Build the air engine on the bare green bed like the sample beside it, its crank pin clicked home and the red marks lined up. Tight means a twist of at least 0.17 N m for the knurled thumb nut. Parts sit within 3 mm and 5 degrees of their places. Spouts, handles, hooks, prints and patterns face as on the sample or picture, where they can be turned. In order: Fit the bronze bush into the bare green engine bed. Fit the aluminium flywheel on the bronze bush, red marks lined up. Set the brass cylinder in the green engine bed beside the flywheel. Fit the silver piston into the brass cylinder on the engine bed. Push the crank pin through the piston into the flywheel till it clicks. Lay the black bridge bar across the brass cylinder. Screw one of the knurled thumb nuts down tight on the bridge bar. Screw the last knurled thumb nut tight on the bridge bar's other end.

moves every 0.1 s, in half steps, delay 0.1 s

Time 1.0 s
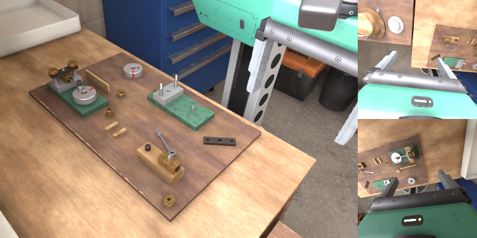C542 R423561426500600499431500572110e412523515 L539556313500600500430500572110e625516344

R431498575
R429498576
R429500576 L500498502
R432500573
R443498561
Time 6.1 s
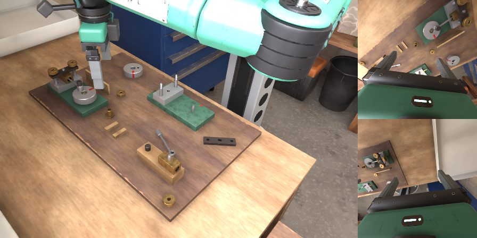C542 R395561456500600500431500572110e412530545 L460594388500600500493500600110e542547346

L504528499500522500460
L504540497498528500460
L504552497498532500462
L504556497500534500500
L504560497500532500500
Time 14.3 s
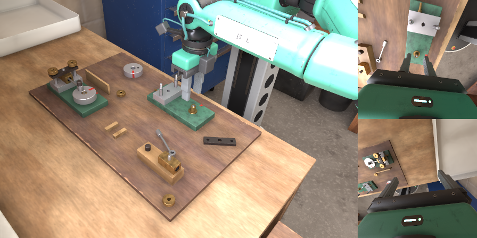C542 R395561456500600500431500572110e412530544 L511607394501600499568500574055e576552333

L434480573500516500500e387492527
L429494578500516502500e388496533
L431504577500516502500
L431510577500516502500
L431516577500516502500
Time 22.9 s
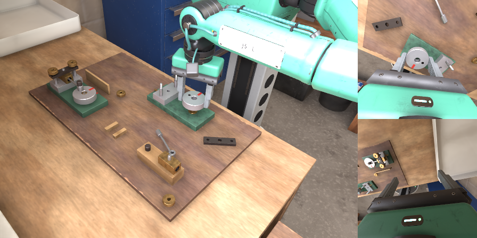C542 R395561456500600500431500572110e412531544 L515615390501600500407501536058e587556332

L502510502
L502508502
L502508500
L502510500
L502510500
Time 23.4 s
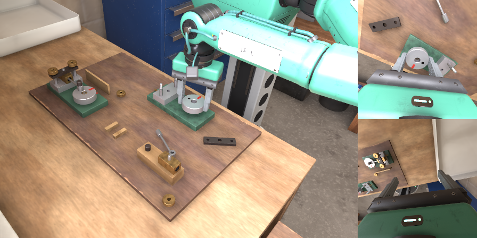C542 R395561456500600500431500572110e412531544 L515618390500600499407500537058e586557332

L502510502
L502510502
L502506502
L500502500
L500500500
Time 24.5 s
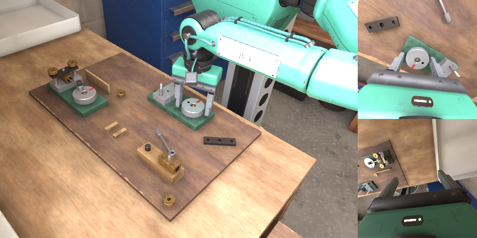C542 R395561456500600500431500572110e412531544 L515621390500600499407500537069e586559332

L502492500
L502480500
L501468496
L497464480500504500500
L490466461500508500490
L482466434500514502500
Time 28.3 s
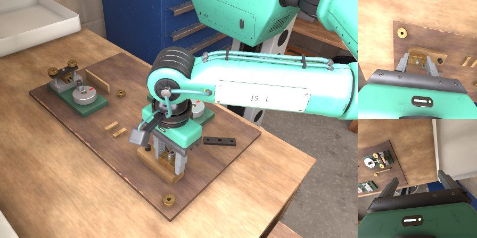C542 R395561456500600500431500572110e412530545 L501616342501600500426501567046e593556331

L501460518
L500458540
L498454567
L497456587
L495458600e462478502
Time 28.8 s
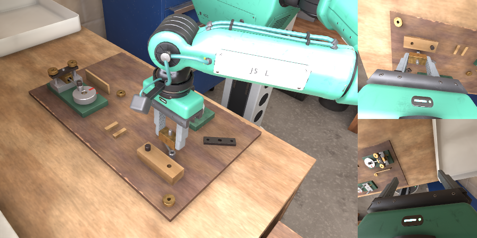C542 R395561456500600500431500572110e412530545 L501607352500600499426500567046e592553331

L495464602e458478502
L496468604e446480506
L496474606
L496478606
L496490608
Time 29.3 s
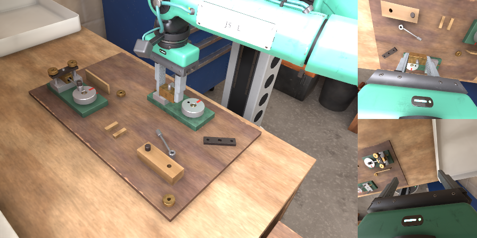C542 R395561456500600500431500572110e412530545 L499599379500600499426501567046e581548332

L496502608
L498522593
L499540575
L499550549500498500500
L502548526e475524508
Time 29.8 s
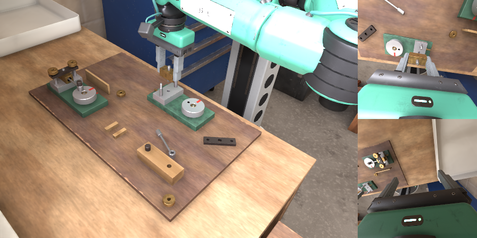C542 R395561456500600500431500572110e412530545 L498606403500600499425501566046e561550337

L502536512e492516501
L503520504
L502508500
L502500500
hold
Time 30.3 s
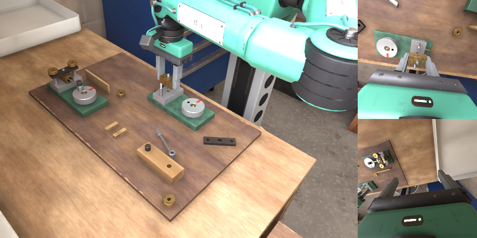C542 R395561456500600500431500572110e412530545 L498611405500600499425501566046e560553337

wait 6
L504500499
L504504497502502500500
L504508497
L504510499500502500500
L504510501
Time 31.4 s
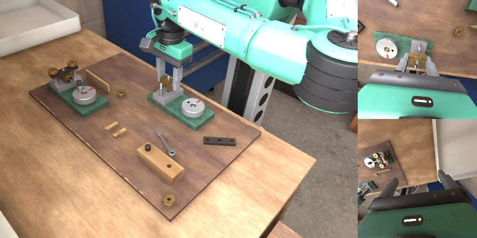C542 R395561456500600500431500572110e412531544 L498612404500600500426500567046e561554337

L502510502
L502510500
L502508500
L502506500
hold
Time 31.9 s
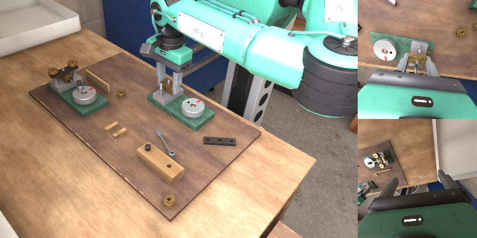C542 R395561456500600500431500572110e412531544 L498616405500600499426501567046e560556337

L502500500
hold
hold
L502500500500500500511
hold
hold
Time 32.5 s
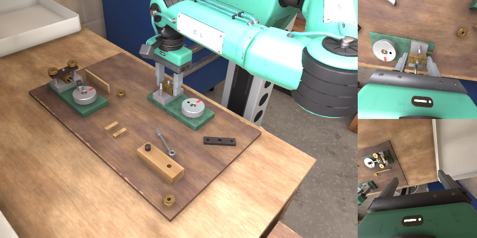C542 R395561456500600500431500572110e412531544 L498616404501600499426501567057e560556337

hold
L504492501
L504478501
L504462497500502502500
L502450490500512502500
L501450482500522500500
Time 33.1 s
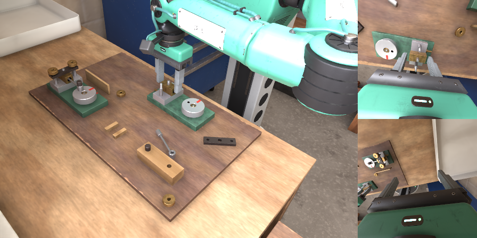C542 R395561456500600500431500572110e412530544 L498612404500600499426501568057e561554337

L502462475500532500500
L504476471500536500461
L503486469500538500500
L503492469500538500500e521492495
L503496469500538500500
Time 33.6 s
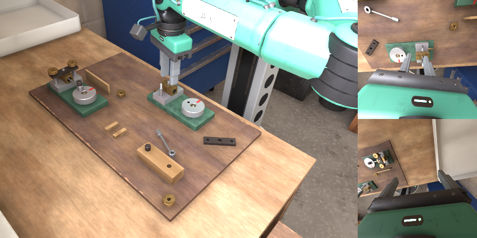C542 R395561456500600500431500572110e412530545 L498604397500600500451500587017e567549335

L504498471500538502500
L504500471500538502500
L503500469500538500500
L501502469498536500500
L501502469498536500500
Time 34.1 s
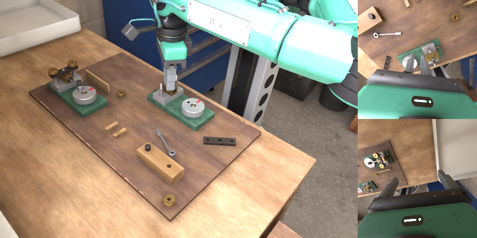C542 R395561456500600500431500572110e412530545 L499604390500600500480500598018e572550334

L504504471500538500500
L504506471500538500500
L503506469500538502500
L503506469500538502500
L504506471500538500500
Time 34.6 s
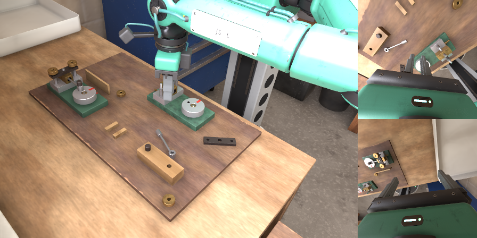C542 R395561456500600500431500572110e412530545 L499605382500600500514500599018e577552333

L504508471500538500500e516502498
L503510469500538500500e516502498
L501510469498536502500e516506498
L502512471498536502500e516508498
L504512471500538500500e512506498
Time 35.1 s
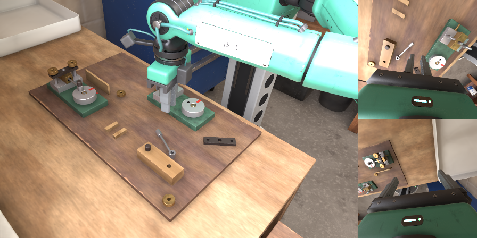C542 R395561456500600500431500572110e412530545 L499608373499600500550500587018e583553332

L504512471500538500500
L504514471500538500500
L503518469500538500500
L503520469500538500500
L502522471498536502500
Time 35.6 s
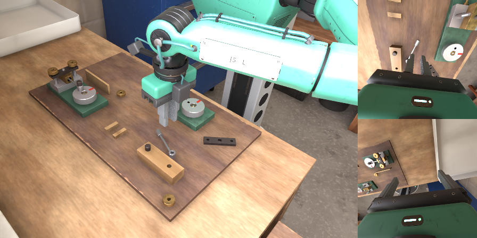C542 R395561456500600500431500572110e412530545 L499612365500600501576499564018e586556332

L502524475498532502500
L503524481500524500500
L502522488500516500500
L501516494
L502510498
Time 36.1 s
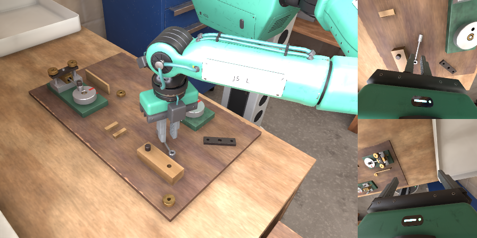C542 R395561456500600500431500572110e412530545 L500619360500600501589500545018e588558332

L502504500500500500500
L502500502
hold
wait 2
L502510502498502500500
L502522502496502501500e492506501
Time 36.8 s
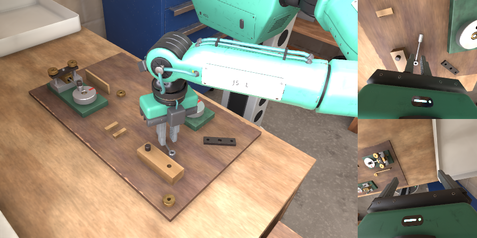C542 R395561456500600500431500572110e412530545 L500620360500600501589500545018e588559332

L502526502e492506501
L500520502
L500514502
L502508500
hold
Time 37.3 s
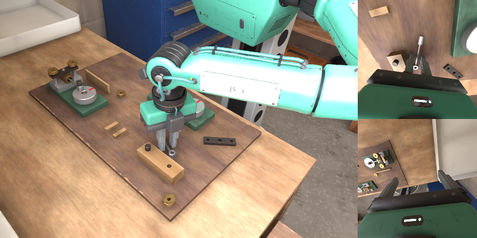C542 R395561456500600500431500572110e412530545 L499626360500600499590500544018e587560332

hold
L502498502500500500482
hold
hold
hold
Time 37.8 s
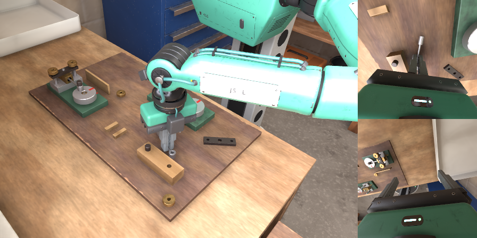C542 R395561456500600500431500572110e412530545 L500626360500600499590500544004e587560332

L502496502
L506482511500496500500
L514464522500492500500
L525446545500484500500
L537438567502476500500
L543440584502470502500e504474499
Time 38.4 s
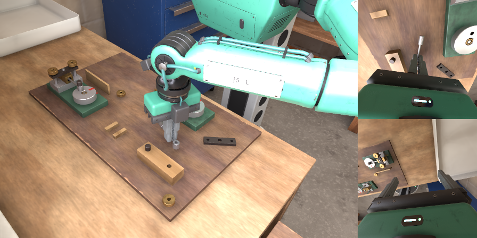C542 R395561456500600500431500572110e412530545 L503618367500600499585501552004e589557332

L548450590502468500500
L545468584502470500500
L539490573502474500500
L528514550502482500500
L517528530502490500500
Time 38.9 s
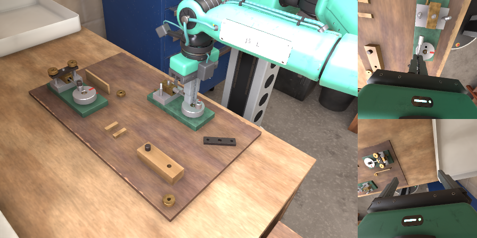C542 R395561456500600500431500572110e412530544 L514610387499600500569501572004e588555332

L508526513
L503516506
L500506502
hold
hold
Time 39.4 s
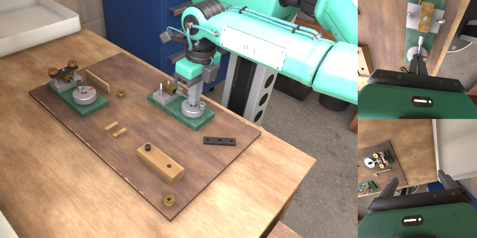C542 R395561456500600500431500572110e412530544 L515615390499600500567500574004e587557332

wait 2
L500500502
L498504502498498500500
L497506505
L493504507
L493500507
L493498507
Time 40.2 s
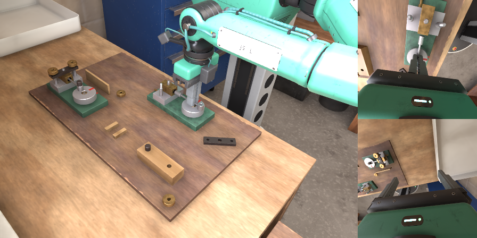C542 R395561456500600500431500572110e412530545 L513616391499600499567501574004e584558332

L493498509
L493498509
L493498509
L493498509
L493500509
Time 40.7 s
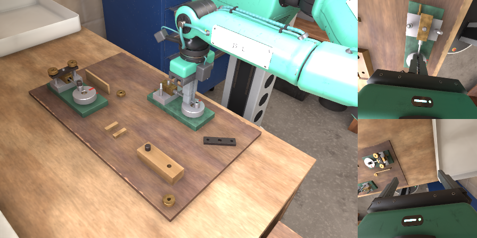C542 R395561456500600500431500572110e412530545 L511616393499600499567501574004e581558332

L493500509
L493498509
L493498507
L493498507e486496502
L493498509e488492500
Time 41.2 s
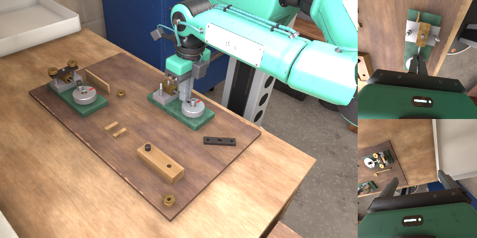C542 R395561456500600500431500572110e412530545 L509616395499600499567501575004e578558333

L493498509e486500502
L493500509e486504502
L495498507
L499500504
L500498502
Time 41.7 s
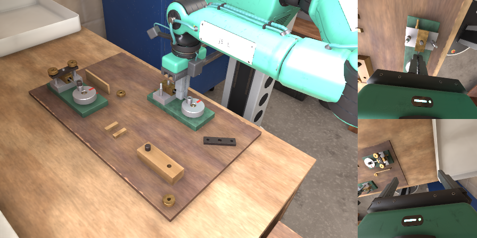C542 R395561456500600500431500572110e412530545 L507616397499600499567501575004e574558333

hold
hold
L502498500500498500511
hold
hold
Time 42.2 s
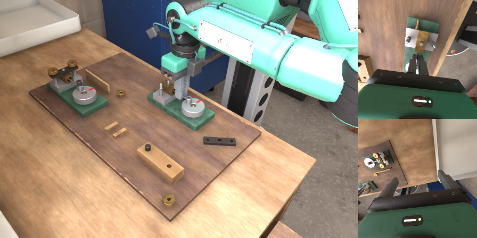C542 R395561456500600500431500572110e412530545 L506616397499600499566501575015e574558333

hold
L502496500
L502482500
L499472496
L495470483500498502500
L488474461500496500511
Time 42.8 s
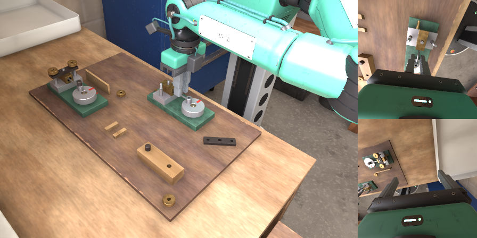C542 R395561456500600500431500572110e412530545 L506612396499600499566501575015e574556333

L478480437500492500500
L469486418500490500500
L466492410500488500500
L465498406500488500500e514494498
L465504406500488500500
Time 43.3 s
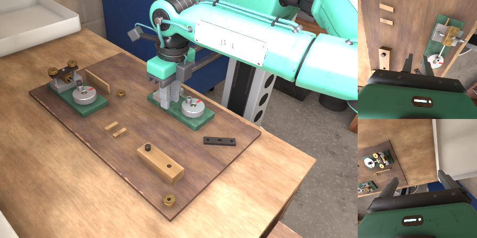C542 R395561456500600500431500572110e412530545 L499608377500600500559500580026e579554332

L466506408500490500500
L469510414500490500500
L473514427498490500500
L480516450
L489516469498496500500
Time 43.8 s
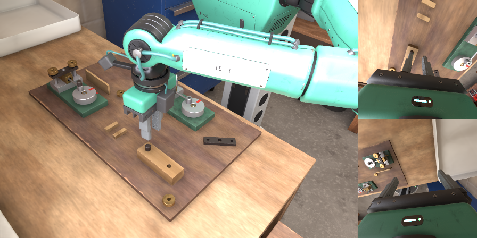C542 R395561456500600500431500572110e412530545 L490612354500600500552500586026e580556332

L496512486
L499508496
hold
hold
hold
hold
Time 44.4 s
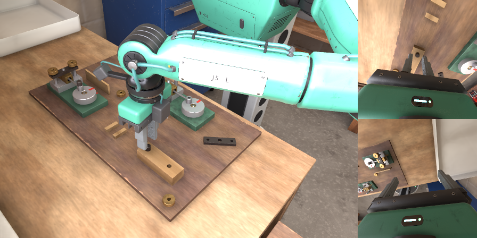C542 R395561456500600500431500572110e412530545 L489614352500600500551500586026e579557332

L502498500
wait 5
L502514502
L504526501
L504526501e500506500
L502516502
hold
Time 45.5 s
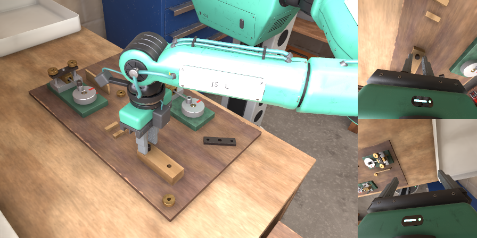C542 R395561456500600500431500572110e412530545 L489618352500600500551500586026e579558332

hold
L502498500500500500474
hold
hold
hold
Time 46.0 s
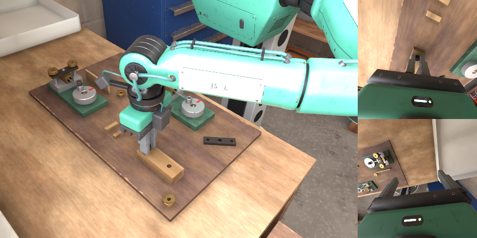C542 R395561456500600500431500572110e412530545 L489619352500600500551500586011e579558332

L502496502
L502482502
L502466502
L502456502
L505454505
L516456524500496500500
